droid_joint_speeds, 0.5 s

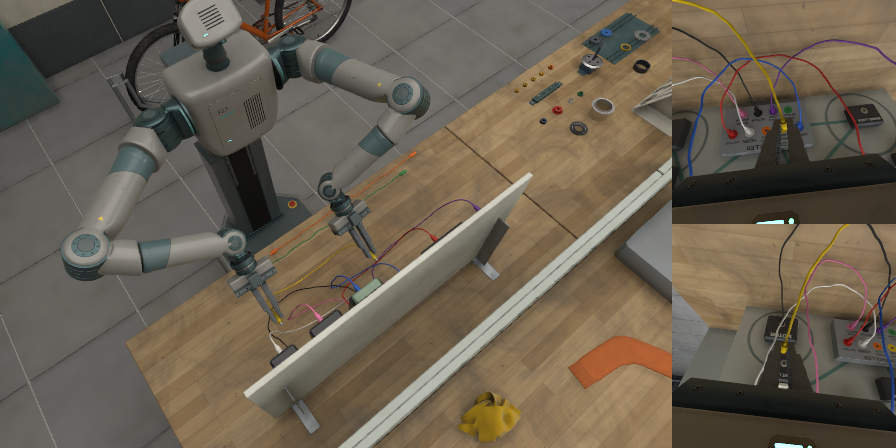R joints 104 50 -122 128 -145 66 -81, 652 -267 1072, 70 -2 -71, 4 100 0, 12. L joints 102 18 -129 120 -143 74 -54, 647 93 1013, 70 6 -71, -7 100 1, 12. Torso joints 818. Base. Camera 1094 -351 2341, -39 28 -88, 62 79 -3

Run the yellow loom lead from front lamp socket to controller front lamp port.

[-0.06, -0.16, 0.01, -0.43, 0.09, -0.25, -0.15, 1.00, -0.21, -0.01, 0.06, -0.49, -0.06, -0.29, -0.26, 1.00, 0.003, 0.000, 0.000, 0.000]
